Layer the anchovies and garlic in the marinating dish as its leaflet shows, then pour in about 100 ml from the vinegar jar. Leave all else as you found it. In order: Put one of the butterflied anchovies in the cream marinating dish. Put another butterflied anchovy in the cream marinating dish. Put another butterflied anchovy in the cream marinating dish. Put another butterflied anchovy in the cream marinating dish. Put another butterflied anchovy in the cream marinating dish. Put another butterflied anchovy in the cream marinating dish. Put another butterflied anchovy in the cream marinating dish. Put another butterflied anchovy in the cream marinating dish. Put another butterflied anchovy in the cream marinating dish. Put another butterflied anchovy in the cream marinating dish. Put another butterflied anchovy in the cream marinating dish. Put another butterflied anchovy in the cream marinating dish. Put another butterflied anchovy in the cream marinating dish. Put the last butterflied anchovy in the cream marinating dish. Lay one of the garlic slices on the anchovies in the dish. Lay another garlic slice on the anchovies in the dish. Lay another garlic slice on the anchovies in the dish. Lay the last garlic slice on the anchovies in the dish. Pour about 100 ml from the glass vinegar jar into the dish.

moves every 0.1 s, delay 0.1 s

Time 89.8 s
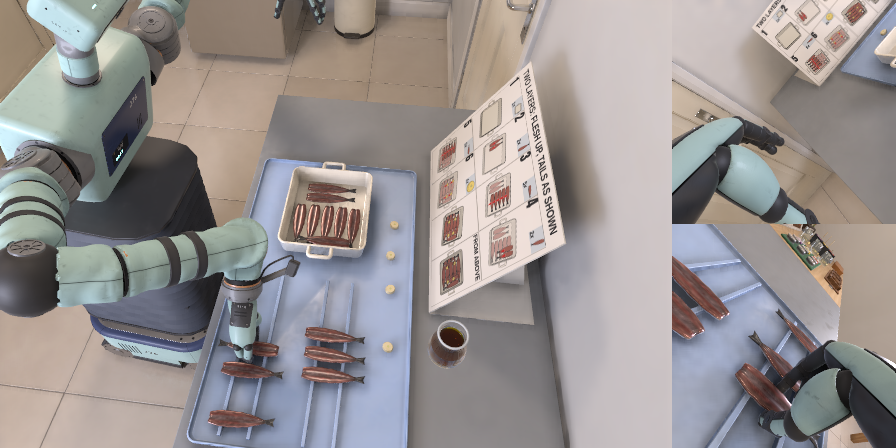C554 R457701333500600500487500401012t513522605i513557605m505536560e399626325 L472649506500600500402500520080t513510603i518411604m503410605e408630568

R502468506
R507468517499500500500
R515479532497500501500
R521490542497500501500
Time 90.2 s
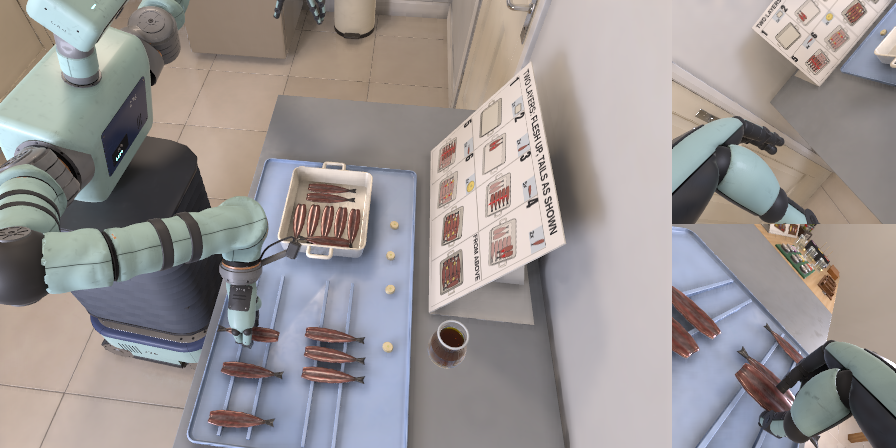C554 R458689337500600499487500401012t513522604i513556605m505536558e399621328 L471649506500600500402500520080t513510603i518411604m503410605e408630568

R524496546497499500500
R523498546497499500500
R522498545497500500500
R522498545497500500500
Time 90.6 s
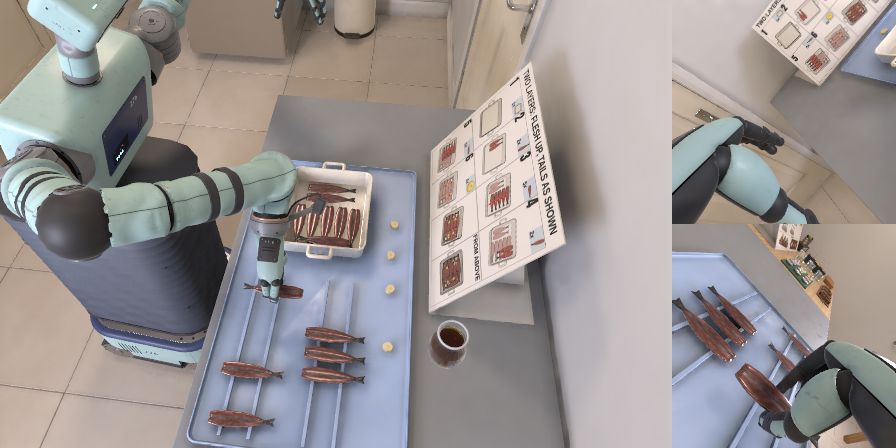C554 R468687356499600494487494401012t513522604i513556605m505536558e415618342 L472650506500600500402500520080t513510603i518411604m503410605e408630568

R522499545497499500500
R523499546498499500500
R523499545498500500500
R521500543498500499500e522515545
